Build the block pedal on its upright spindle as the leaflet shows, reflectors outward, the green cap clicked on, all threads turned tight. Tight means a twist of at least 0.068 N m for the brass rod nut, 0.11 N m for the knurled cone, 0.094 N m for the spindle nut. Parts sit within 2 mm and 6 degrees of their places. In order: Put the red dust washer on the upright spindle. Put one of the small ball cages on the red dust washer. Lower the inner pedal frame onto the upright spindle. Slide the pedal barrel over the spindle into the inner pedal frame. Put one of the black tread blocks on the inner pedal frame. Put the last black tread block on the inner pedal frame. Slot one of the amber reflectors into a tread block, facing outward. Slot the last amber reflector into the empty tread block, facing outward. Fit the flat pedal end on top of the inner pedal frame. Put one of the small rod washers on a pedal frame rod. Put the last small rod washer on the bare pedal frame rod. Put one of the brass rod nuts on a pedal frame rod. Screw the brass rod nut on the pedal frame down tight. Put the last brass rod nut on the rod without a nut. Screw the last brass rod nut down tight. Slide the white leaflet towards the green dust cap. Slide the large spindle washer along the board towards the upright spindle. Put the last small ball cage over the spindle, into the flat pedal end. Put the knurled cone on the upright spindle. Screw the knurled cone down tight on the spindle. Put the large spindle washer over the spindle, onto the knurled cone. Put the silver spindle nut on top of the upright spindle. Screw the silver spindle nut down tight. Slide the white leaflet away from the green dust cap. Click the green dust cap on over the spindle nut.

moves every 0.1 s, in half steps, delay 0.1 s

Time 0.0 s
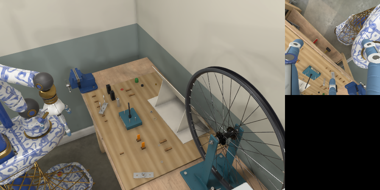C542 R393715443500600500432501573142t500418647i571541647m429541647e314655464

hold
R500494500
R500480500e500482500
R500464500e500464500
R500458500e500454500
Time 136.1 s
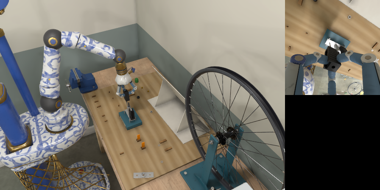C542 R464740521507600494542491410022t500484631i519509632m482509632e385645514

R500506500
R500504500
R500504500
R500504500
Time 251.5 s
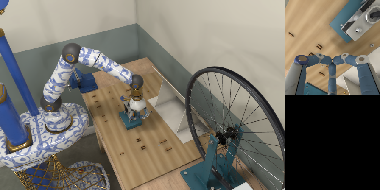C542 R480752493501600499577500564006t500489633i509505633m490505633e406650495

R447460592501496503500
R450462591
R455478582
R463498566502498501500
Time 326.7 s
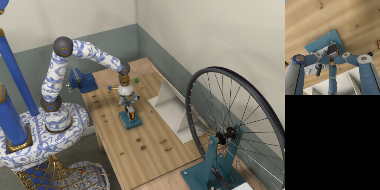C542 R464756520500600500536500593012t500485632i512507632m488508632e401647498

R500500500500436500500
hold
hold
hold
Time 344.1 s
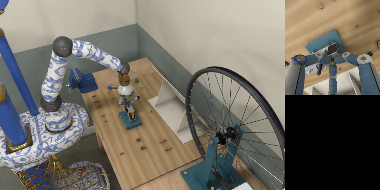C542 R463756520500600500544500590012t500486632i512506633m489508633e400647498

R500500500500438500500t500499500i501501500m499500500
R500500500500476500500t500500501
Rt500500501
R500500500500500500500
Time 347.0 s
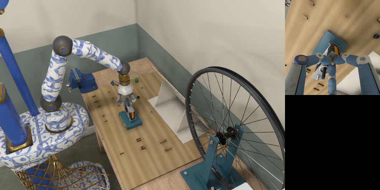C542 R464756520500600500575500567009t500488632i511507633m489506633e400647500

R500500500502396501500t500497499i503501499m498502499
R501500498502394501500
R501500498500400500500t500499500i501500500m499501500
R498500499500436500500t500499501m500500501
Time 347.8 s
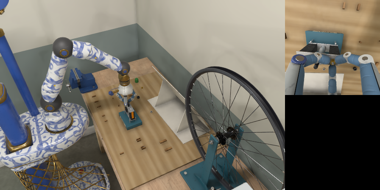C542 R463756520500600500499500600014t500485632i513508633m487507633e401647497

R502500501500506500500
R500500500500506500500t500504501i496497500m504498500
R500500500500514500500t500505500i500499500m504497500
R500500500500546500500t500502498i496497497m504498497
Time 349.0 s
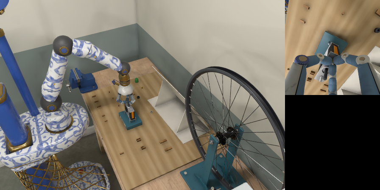C542 R464756520499600500592501539005t500490632i510505632m491505632e400647501

Rt500509493i486493489m513492489
Rt500507495i489494492m511494492
R500498500500498500500t500503498i496498497m504498497
R500498500500488500500t500499500i501500500m499500500
R500498500500452500500i501501500m499501500
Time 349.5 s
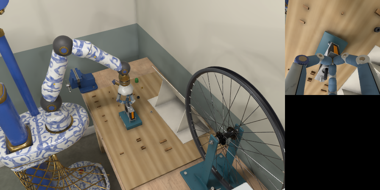C542 R464756520499600500591500540006t500490632i510505632m491506632e400647501

R500500500500416500500t500498500i501501500m499501500
R500500500500398500500t500498499i502501499m498501499
R500500500500396500500t500497499m498501499
R500500500502394501500i502500499
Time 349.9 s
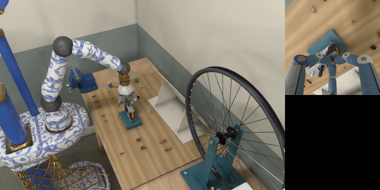C542 R464756520500600500561500579010t500487632i512507632m489506632e400647499

R500500500502400501500t500499500i501500500
R500500500500438500500m499501501
R498500499500476500500t500500501
Rt500499501i500501501
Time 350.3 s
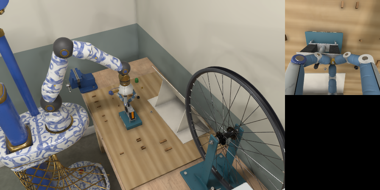C542 R464756520500600500499500600014t500485631i513507632m487507632e401647497

R500500500
Rt500499501
Rt500502501i498499500m502499500
R500500500500504500500t500504501i496497500m504497500
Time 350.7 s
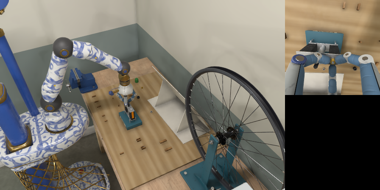C542 R464756520499600500498500600014t500485632i513508633m487508632e401647497

R500500500500506500500t500504501i496497500
R500500500500508500500t500504500i496497500m504497500
R500500500500514500500t500500499i499500499m501500499
R500500500500546500500t500505496i492496494m507496494
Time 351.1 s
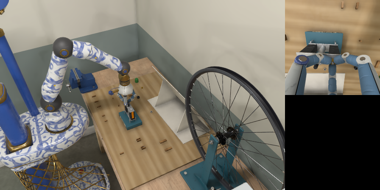C542 R463756520499600500505500600007t500489633i511506633m490506633e401647497

R500500500500582500500t500510492i486492488m514492488
R500498500498600499500t500514490i481490484m518489484
R500498500498602499500m517489485
R500498500500604500500
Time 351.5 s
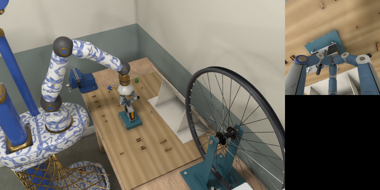C542 R464756520499600500558501582006t500490632i510505632m491506632e400647499

R500498500500598500500t500510493i485493488m513491489
R500498500498562499500t500509493i486494489m511491490
Ri485495489
R500500500500504500500t500510493i484495488m511489489
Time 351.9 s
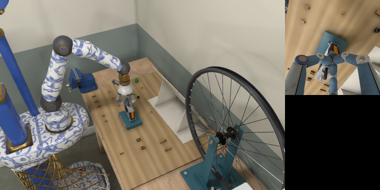C542 R464756520500600500592500539006t500489632i511504633m492507632e399647501

Rt500511492i482494486m513488487
Rt500513491i480493484m514487485
Rt500510493i484494488m512490489
Rt500504498i494498497m504496497
Rt500499500i501500500m499500500
Rt500498500i501501500m499501500
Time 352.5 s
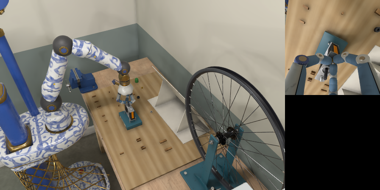C542 R464756520499600500592500539006t500489632i512504633m492507633e400647501

Rt500498500i502502500m498501500
Rt500498500i502502500m498501500
Rt500494500i505504500m494502500
Rt500493500i504504500m493502500
Rt500495500m494501500
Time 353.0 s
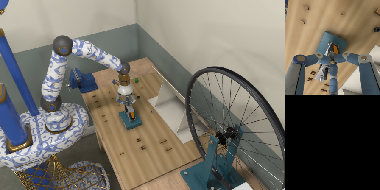C542 R464756520499600500592501539014t500486633i515506633m489509633e400647501

hold
Ri500501500
hold
R500496500
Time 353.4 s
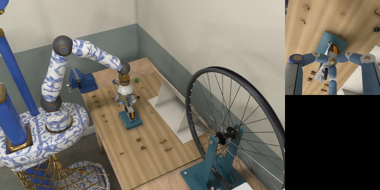C542 R464756520499600500592501539023t500480633i517509633m484510633e400647501

R501480503500498500500m499499500
R503466511500496500500
R511476540500492500500
R521500572500488500500
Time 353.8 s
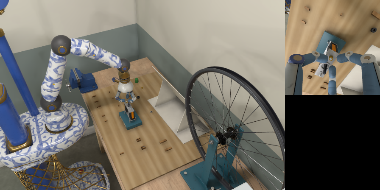C542 R464751522500600500591500541023t500480633i517509633m483509633e398646501

R527524591500486500500
R526538593500484500500
R526544593500484500500
R527546595501484498500
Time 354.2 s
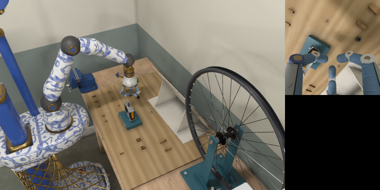C542 R470757543499600499586501551023t500480633i517509633m483509633e408654511

R527544595501484498500
R525544594501484498500
R527546595503484499500
R527546595503484499500
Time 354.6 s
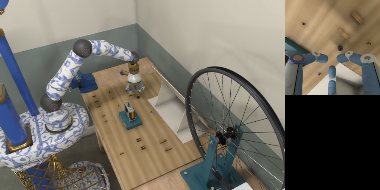C542 R475767563499600499579501561023t500480633i517509633m483509633e418665522

R528544594501486498500
R526544593502486496500
R524540583502486496500
R520534569503488499500
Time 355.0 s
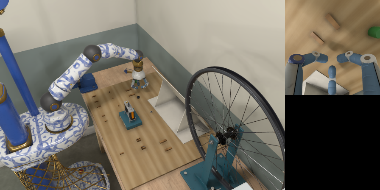C542 R480775580499600499573501568023t500480633i517509633m483509633e423677531

R513524552503492499500
R511516535
R506508519
hold
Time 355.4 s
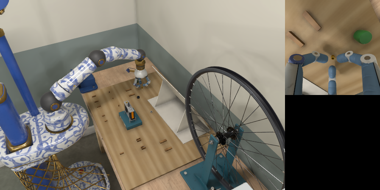C542 R483780590499600500570501571023t500480633i517509633m483509633e427690538

hold
hold
R501502498
R504506497
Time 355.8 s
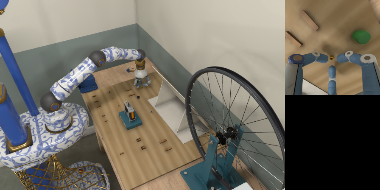C542 R483780590500600500570500571023t500480633i517509633m483509633e426690538

R505508496
R505510496
R502510496498502499500
R502510496
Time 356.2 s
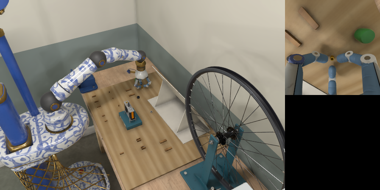C542 R484782589500600500571500571023t500480633i517509633m483509633e427691538

R501510498
R501512498501500498500
R500512500
R500510500
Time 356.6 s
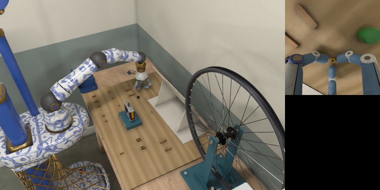C542 R484784589500600500571500571023t500480633i517509633m483509633e427692539

R500510500
R500512500
R500510500
R500498500i500501500m500501500
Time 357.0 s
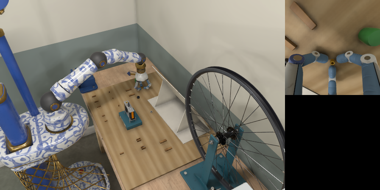C542 R484786589501600500571499571023t500481632i517509632m483509632e427693539

hold
hold
hold
hold
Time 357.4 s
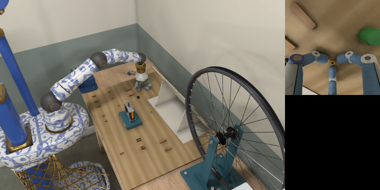C542 R484786589501600500571500571023t500481633i517510632m483510632e427693539

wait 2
Rt500505500i496497500m504497500
hold
Rt500505500
Rt500504500i496498500m504498500
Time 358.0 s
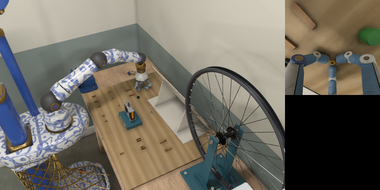C542 R484786589501600500571500571017t500484633i514508633m485508633e427692539

Rt500504500i496498500m504498500
Rt500504500i496498500m504498500
Rt500504500i496498500m504498500
Rt500500499i499499499m501499499
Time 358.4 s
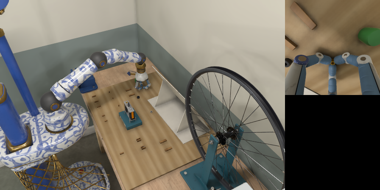C542 R484786589501600500571500571008t500489633i511506633m489506633e427692539

R498502499t500502498i496498497m504498497
Rt500502497i495497496m505497496
R500502500i496498497m504498497
hold
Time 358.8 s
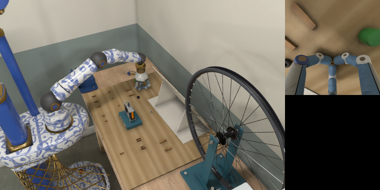C542 R484786589501600500571500571006t500489632i510506632m490505632e427692539

R501502498
hold
hold
R500502500
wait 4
R499482497500502500500
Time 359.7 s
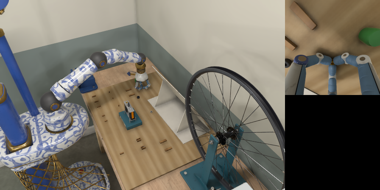C542 R484786589501600500571500571006t500489632i510505632m490505632e427693539

R499462493500504500500
R496444469500508500500
R492438442500512500500
R490442420499516502500
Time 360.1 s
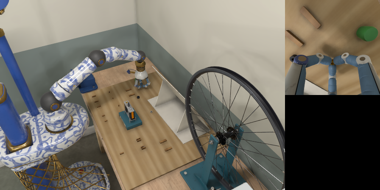C542 R483778585501600500574499568006t500489632i510505632m490505632e425682534

R487450408499516502500
R488456403499516502500
R486458402499516502500
R486458402499518502500
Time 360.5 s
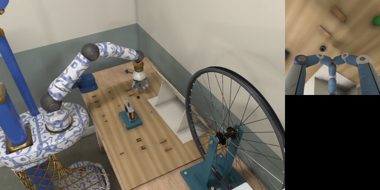C542 R481768566501600500581499559006t500489632i510505632m490505632e420667523

R488458403499518502500
R487458400499516502500
R487458400499516502500
R486458402499516502500
